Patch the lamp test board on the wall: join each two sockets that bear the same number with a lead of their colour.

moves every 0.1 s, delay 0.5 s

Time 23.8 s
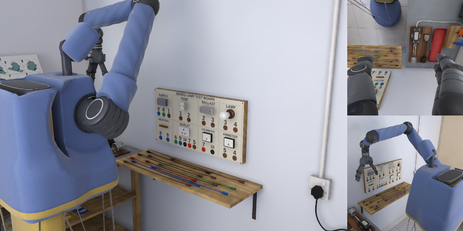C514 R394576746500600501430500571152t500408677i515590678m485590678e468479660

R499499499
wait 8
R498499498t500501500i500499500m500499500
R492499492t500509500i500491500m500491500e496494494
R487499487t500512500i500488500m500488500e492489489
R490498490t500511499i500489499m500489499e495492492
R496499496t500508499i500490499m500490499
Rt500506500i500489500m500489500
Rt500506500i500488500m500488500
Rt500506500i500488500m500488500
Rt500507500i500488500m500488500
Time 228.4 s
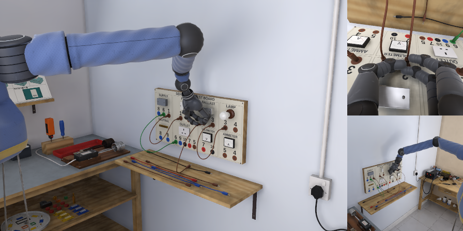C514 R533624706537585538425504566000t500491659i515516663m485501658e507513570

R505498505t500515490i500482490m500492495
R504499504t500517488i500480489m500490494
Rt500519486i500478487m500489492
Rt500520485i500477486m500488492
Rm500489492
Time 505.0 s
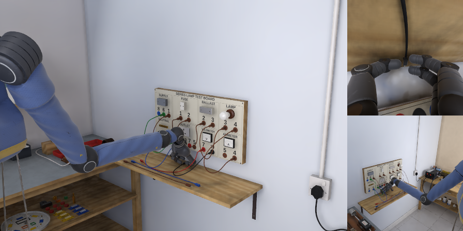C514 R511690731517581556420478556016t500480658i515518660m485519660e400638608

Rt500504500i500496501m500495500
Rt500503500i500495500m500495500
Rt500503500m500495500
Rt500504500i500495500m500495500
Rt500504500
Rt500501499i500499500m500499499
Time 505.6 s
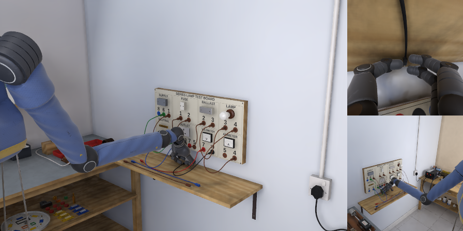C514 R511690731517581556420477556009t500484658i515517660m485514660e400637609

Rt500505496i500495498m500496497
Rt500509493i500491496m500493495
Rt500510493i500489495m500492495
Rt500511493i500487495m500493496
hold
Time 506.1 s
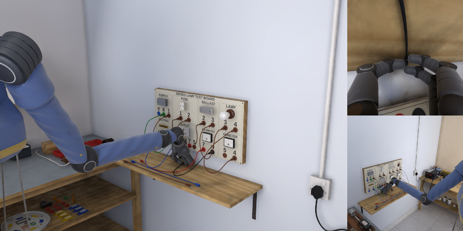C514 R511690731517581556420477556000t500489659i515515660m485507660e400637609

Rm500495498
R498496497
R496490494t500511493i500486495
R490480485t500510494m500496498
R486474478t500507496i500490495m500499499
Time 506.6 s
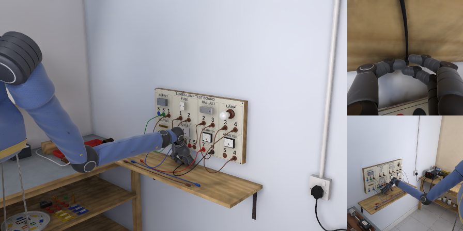C514 R511690731517581556420477556000t500490658i515516659m485502657e400637609

R490482484t500506497i500491496m500499500
R496493495t500508495m500498499
Rt500509494i500490495m500497498
Rt500511493i500489494m500496497
Rt500512492i500487494m500495497
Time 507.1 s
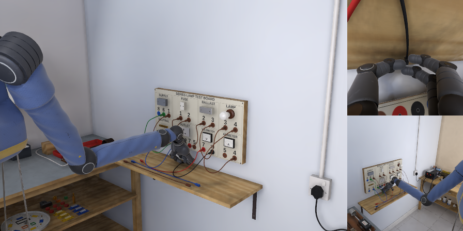C514 R510688729517581556420478556000t500490658i515516661m485501657e397640607

R498497499t500513491i500486493m500494496
Rm500494497
R498497499
Re502497504
hold
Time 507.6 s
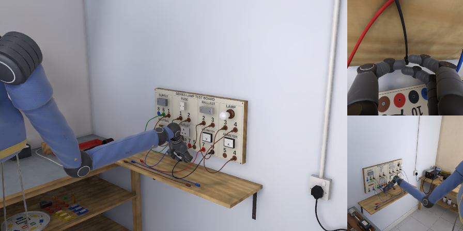C514 R508682724517581556420478556000t500490659i515515661m485502658e394641605

hold
hold
hold
R499495491501506501500t500517489i500482491m500492495
R498491483503511501500t500517488i500482490m500491494
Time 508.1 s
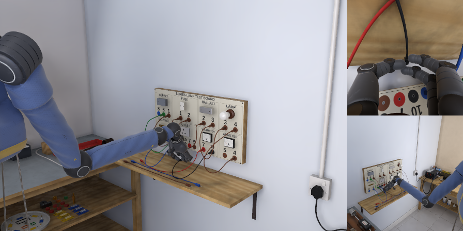C514 R507682724517581556420478556000t500490659i515516661m485501658e394641605

R496486483504512501500t500518487i500481490
R495481488503511502500m500490493
R494481496502507501500m500490494
R495483503t500516489i500481490m500491495
R497489503t500515490i500482491m500493496
R498495501t500512492i500485493m500495497
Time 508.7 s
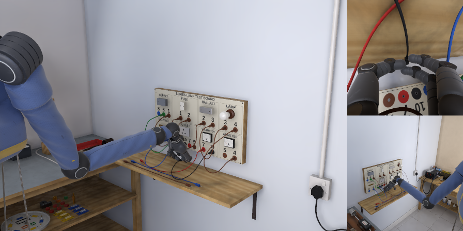C514 R507681720521580556426475562000t500491659i515516662m485500658e390643603

Rt500509494i500488494m500498498
hold
R499497500501500501500m500497498
R500496500505501505500e488486524
R501495501511501510500e478474542
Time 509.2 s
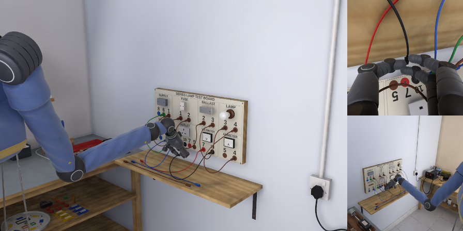C514 R506673718526578557433472569000t500491659i515516662m485500658e388645601

R499495502513500512500i500487494m500496498e479466549
R499495501513500512500i500488494
R500495502513501512500i500487494
R501496501513501512500i500488494
R500496501513501512500t500511492i500487493m500495497
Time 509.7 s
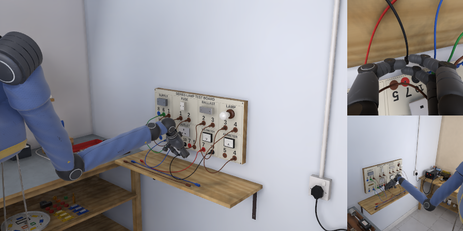C514 R506672718523577559434467568000t500491659i515516662m485501658e385642605

R500496500513501512500t500513491i500485492m500494496
R500497501513501513500t500514490i500484491m500493495
R500497501513501513500t500516488i500482490m500491494
R500496501512500512500t500517487i500481489m500490493
R500496501512500512500t500518486i500480489
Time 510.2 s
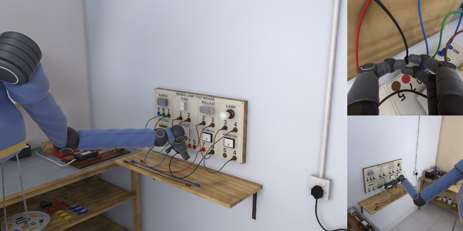C514 R506670721507563578446437556000t500490659i515516662m485501658e377621632

R499496501513500513500
R499496502513500513500
R500496502513500512500
R499497502513500512500
R499496502513500512500
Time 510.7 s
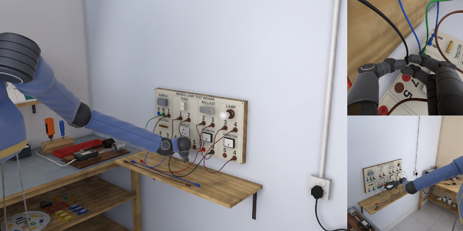C514 R506668723495540591465414536000t500491659i515516662m485500658e389596648

R500496502512500511500
R503497504507499507500
R506497506t500517488i500481489m500491494
R505498505t500515489i500482490m500493495
R503498504t500512492i500485492m500495497
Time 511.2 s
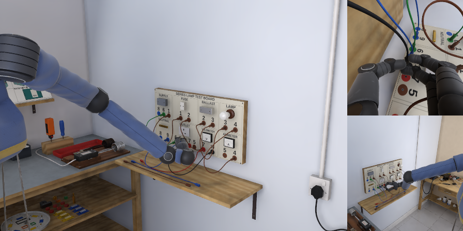C514 R505666725490513599487401512000t500491659i515516662m485500658e409582652

R503498503t500510494i500487494m500497498
R504497504t500511492i500486492m500495497
Rt500513491i500484492m500494496
Rt500515489i500483491m500493495
Rt500514491i500485493m500494496
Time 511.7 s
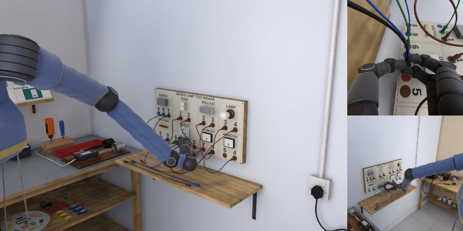C514 R508665728488500599498400500000t500491659i515516662m485500658e418581649

Rt500515489i500483491m500493495
Rt500517488i500482491m500491494
Rt500519486i500480489m500490493
R499498499
R497498496
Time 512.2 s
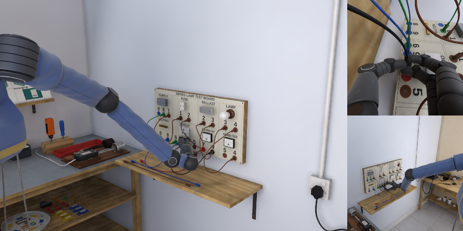C514 R509665729488501599498400500000t500490659i515516661m485500658e419582648

R494499494499500499500
R494499493494500495500t500516489i500483491m500493495
R496499494489500490500t500512492i500485493m500495497
R497500495487500488500t500509494i500488495m500498499
R497501495487500488500t500511492i500487493m500496497
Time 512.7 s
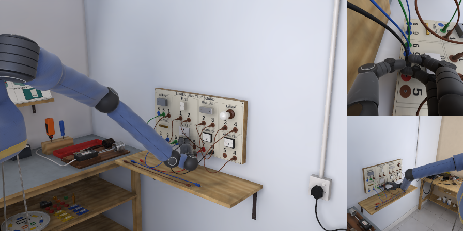C514 R509665729488501599498400501000t500490659i515516662m485500658e419582649

R498500495487500487500t500513491i500486493m500495496
R498500495487500487500t500515489i500484492m500493495e467527493
R497500495487500488500t500516488i500483491m500492494e468530490
R497500495487500488500t500518487i500481490m500491494
R497501495487500488500t500519486i500480489m500490493
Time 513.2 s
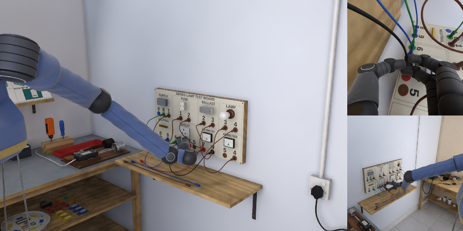C514 R507666726489516598486402515000t500490660i515515662m485500658e408584651

R498500496487500487500
R498500496487500487500
R497500497488500487500
R497500497488500487500
R497500496487500487500
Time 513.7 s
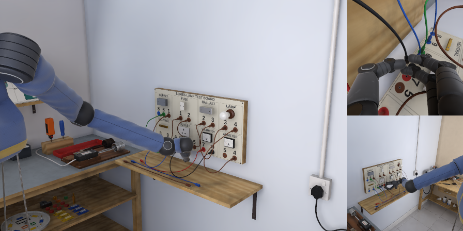C514 R507668723495543590463415539000t500490660i515516662m485500658e388599647

R497500497487499488500
R497500498488499488500e515534458
R497500498488499487500
R495501498488499488500
R496500498493500493500
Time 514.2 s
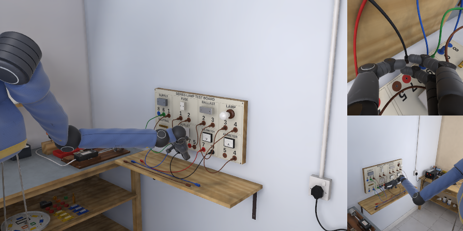C514 R506670721508565576445439558000t500490660i515516662m485499658e377624628

hold
hold
hold
hold
hold
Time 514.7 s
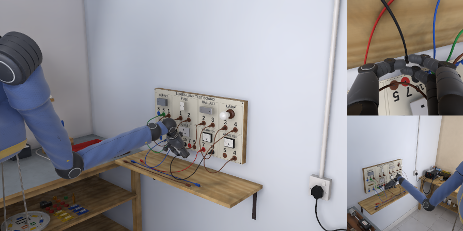C514 R506672719524578557434470569000t500490660i515516662m485499658e387644602

R500498499
hold
hold
hold
hold
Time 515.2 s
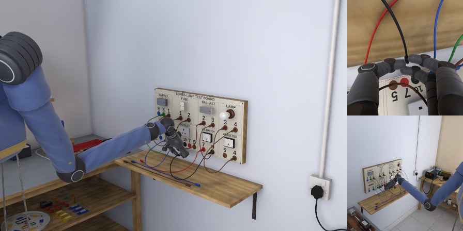C514 R505673719526579556434472569000t500490660i515516662m485499658e388645600

R501496500505500505500
R502495501511501510500
R500495502513502512500
R499497501512502512500
R499496500512502512500t500516489i500483491m500493495e493463543
R500496500512503512500t500513491i500485493m500495497e499461542
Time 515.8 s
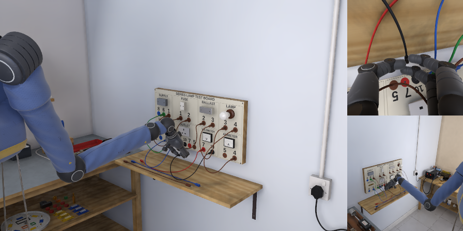C514 R506673718525578557434471569000t500490660i515516662m485499658e388645601

R500496501512503512500t500510493i500487494m500497498
R501497500511502513500t500512491i500486493m500496496
R500496501511502513500t500514490i500485492m500494495
R500496501512502512500t500516489i500483491m500493495
R499497501512502512500t500517487i500482490m500491494
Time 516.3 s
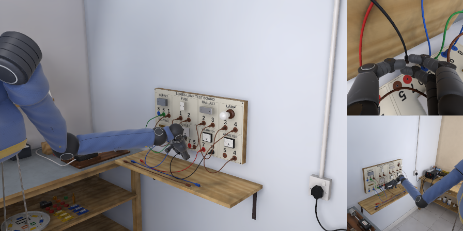C514 R506671720511568573445443561000t500490660i515516662m485499658e377628624

R499497500511502512500t500519486i500480489m500490493
R500496500511502513500
R500496502512501513500
R500496502512501512500
R499497501512502512500
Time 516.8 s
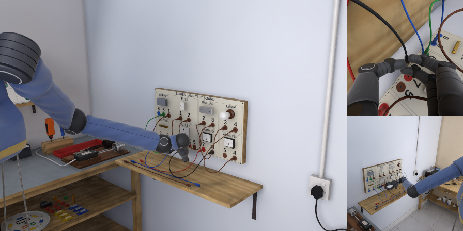C514 R506669722499547588465417544000t500490660i515516662m485500658e382605644

R499496501512501512500
R499496502512501512500
R499496502512501512500
R499496502511501512500t500516489i500482491m500493495
R503496504506501507500t500515489i500483491
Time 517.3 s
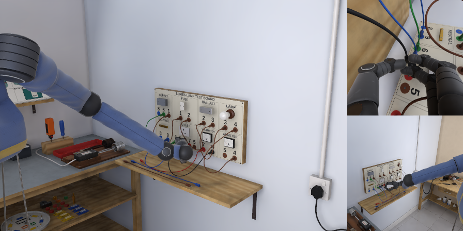C514 R506667724494524597489404524000t500491660i515516662m485500658e398586652

R506498506
R505498506t500513490i500485492m500495496
R503498504t500510493i500487494m500497498
R502498502500500500500i500488494m500498498
R503497503t500511492i500486493m500496497
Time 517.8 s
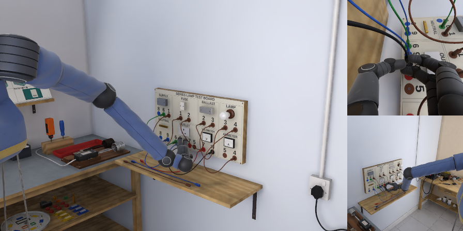C514 R506665726494501600511401501000t500491660i515516662m485500658e415577652

Rm500496497
R500498500t500511493i500487494
Rt500512491i500486493m500495496
Rt500514490i500484492m500494496
Rt500516489i500483491m500492495
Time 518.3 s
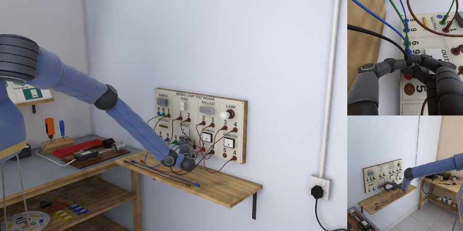C514 R509665728494501600512401501000t500490660i515516662m485500658e418579650

R499498500499500499500t500518486i500481489m500490493
R499499498494499495500t500519486i500480489
R498500496490499490500
R497500495488498488500
R497500494487498487500
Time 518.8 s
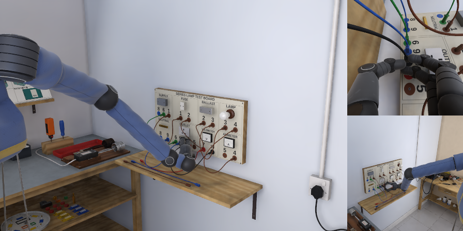C514 R509665729494501600512401501000t500490660i515516662m485500658e418579650

R498500494487499487500
R497499495488499488500e471523496
R497499495488499488500e472525493
R497500495488498487500t500517487i500481489
R497500495488498487500t500515489i500482491m500493495
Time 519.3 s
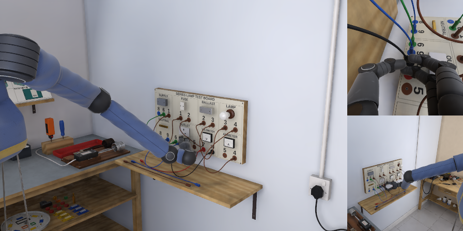C514 R509666727492517598497401517000t500491660i515516662m485499658e409582651

R497500495488499487500t500517487i500481489m500491493
R497500496489499487500t500519486i500479489m500490493
R497500496489498488500i500479488
R497500496488498488500
R497500495488499487500
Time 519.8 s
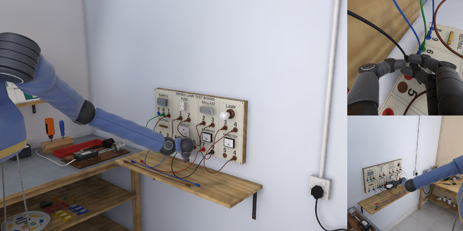C514 R508668725495539592475411537000t500491660i515516662m485499658e392595649

R496500496489499487500
R496499496489498488500
R496500497488498488500
R497500497488498487500
R496500497489497487500e520527461
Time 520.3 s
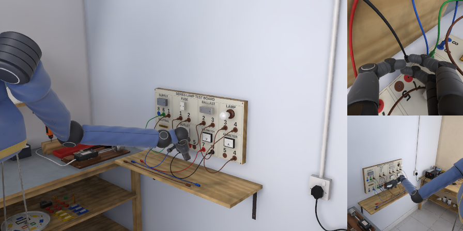C514 R507670722505562578452433557000t500491660i515516663m485499658e380617635

R495500497490497489500e522521466
R496500499494499493500e516512480
R498499499t500517487i500480489m500491494
Rt500514490i500483491m500494496
Rt500511492i500486492m500496497
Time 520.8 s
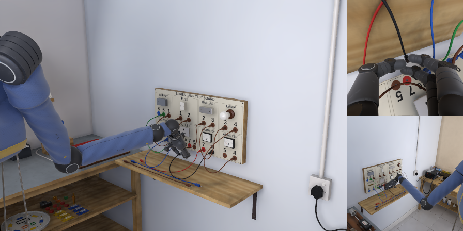C514 R507672719519575563439458567000t500491660i515516663m485499658e382639611

R499497500t500509494i500487494m500497498
hold
hold
R495499493499503500500
R492502488498507499500
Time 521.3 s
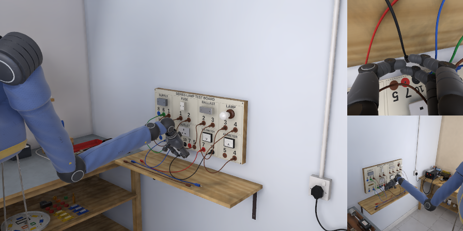C514 R506673718526578556434472569000t500491660i515516663m485500658e388645601

R495514488497508499500
R500525491497508499500
R504526496498508499500
R503522500498507499500
R501515501498505499500t500510492i500487493m500496497e505498502
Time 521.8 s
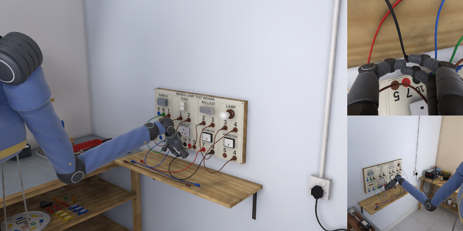C514 R505673717528579555436473572000t500491660i515516663m485500659e388646599

R500510499t500510493e500497504
R498504500500500500500e500498503
R499501499i500487494m500497498
hold
hold
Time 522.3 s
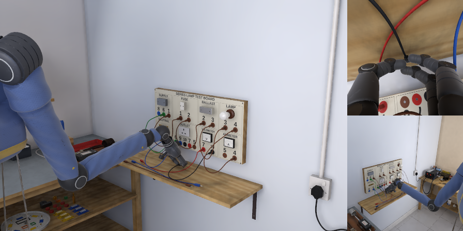C514 R506686714537581546447478582000t500491660i515516663m485500659e392650591

hold
hold
hold
R498498500
hold
hold
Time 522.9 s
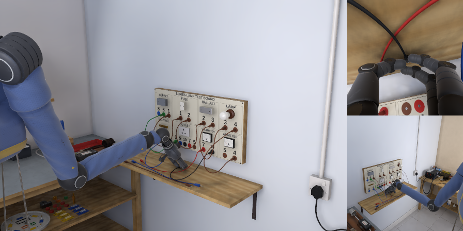C514 R506688714537581545447478582000t500491660i515516663m485500659e392650591

hold
Rt500508494i500489494m500499498
Rt500501496i500494496m500506500
Rt500492499i500500497m500515501
Rt500490500i500502498m500516502
Rt500491500i500504499m500512502
Rt500496500i500503500
hold
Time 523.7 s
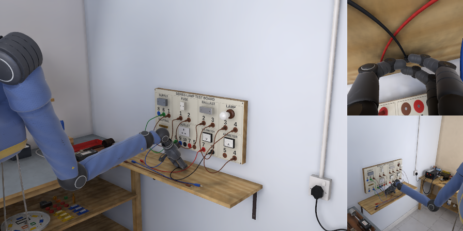C514 R506688714537581545447478582000t500491660i515516662m485501658e391650591

hold
hold
hold
R499494499
R499489500
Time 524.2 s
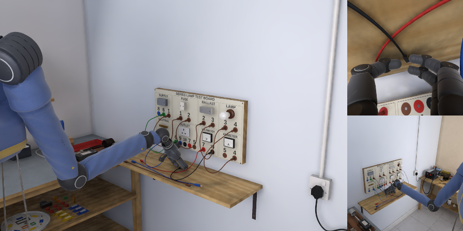C514 R506688714537581545447478582015t500480659i515518660m485517660e391650591

R497487498500496500500
R495486495500490500500
R494486492500486501500
R493487491499485501500
R494490493499488500500
